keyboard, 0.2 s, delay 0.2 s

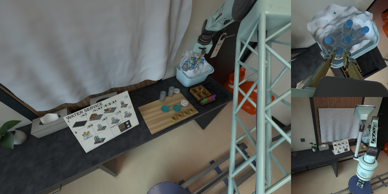R 436 596 905, 5 97 23, 98 0 -22, 28. Base. Camera 820, 0 76 65, 100 0 0

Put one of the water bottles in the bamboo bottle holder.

> a1 r25 x5
